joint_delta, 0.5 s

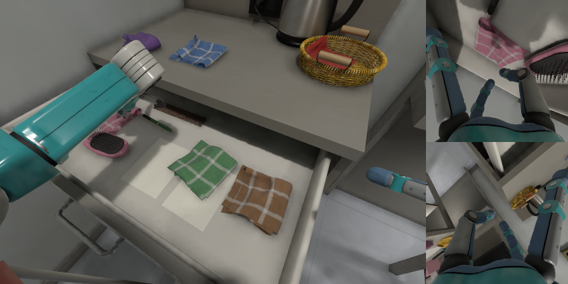R joints 40 44 -83 142 -10 -93 85, 345 -130 238, 77 18 -61, 59 15 79, 16, tips 0 -15 123, 96 0 109, 0 15 123, -96 0 108. L joints 4 6 3 93 139 90 -105, 367 482 84, 4 73 -68, -18 -66 -73, 17, tips 0 15 123, 96 0 109, 0 -15 123, -96 0 108. Torso joints 451. Base. Head 31 49. Camera 143 41 411, 56 34 -75, 52 -85 0

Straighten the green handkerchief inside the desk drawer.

R500500500500500500500499t500500500i501500499m500500499r500500500 L462501461568454499497499i500500500m500500500r500500500 B500500500 E499499
